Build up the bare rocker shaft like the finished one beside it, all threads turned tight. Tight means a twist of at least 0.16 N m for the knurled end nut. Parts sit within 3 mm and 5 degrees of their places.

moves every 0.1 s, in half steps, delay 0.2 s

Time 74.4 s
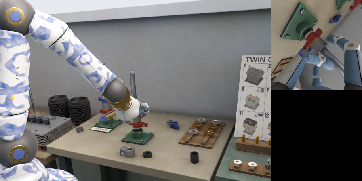C516 R491600492519566573516425564051t500529602i531517648m469517647e427502424

R501486484501494502500
R504476467503488501500
R519474456502486499500
R536480459500488500500
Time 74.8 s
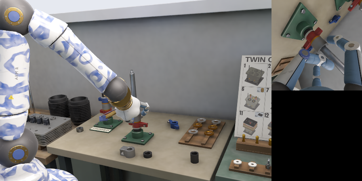C516 R491598489516565574514424564051t500529602i531517647m469517647e426502423

R560490462496490502500
R579502471496492502500m500501500
R594514484496494500500
R599522494494496501500
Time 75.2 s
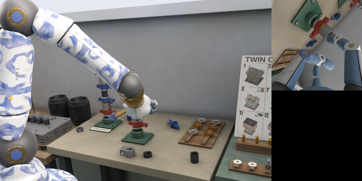C516 R503595481509566574509425566051t500529602i531517647m469517647e434503424

R598526502494498501500
R600530505495500498500
R600530510495500498500
R600532510
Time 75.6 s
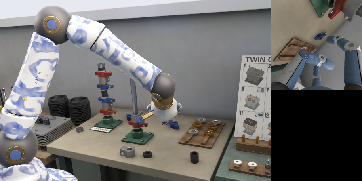C516 R524601480507570571508428569051t500529602i531517647m469518647e453512430

R599532508497502499500
R599532508499502498500
R593530509499500498500
R581526508
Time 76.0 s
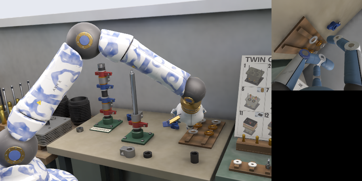C516 R545608481506572569507431572051t500529602i531517647m469518647e470525434

R561518506
R540512505
R521506503
hold
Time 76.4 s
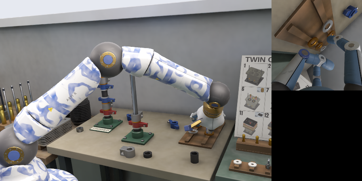C516 R558612482505572569507431572051t500529602i531517647m469518647e480537435

hold
hold
hold
R500520500
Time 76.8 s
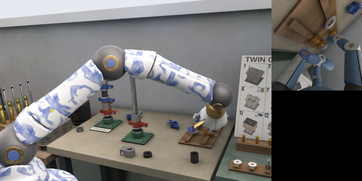C516 R559612482506572569507431572051t500529602i531517647m469518647e480537435

R498538501
R498538501
R500524500
R499512498
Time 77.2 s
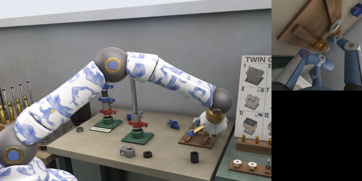C516 R559618483506572569507431572051t500529603i531517647m469518647e482539435

hold
hold
hold
Ri495498500m505497500
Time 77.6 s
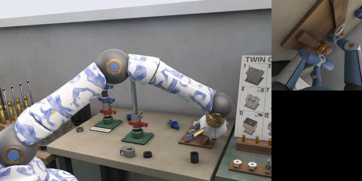C516 R559620482506572569507431572051t500529602i531517647m469518647e482540435

Ri496498500m504498501
Ri496498500
Ri496497500m504498500
Ri496497500m505497499
Ri496497500m505497499
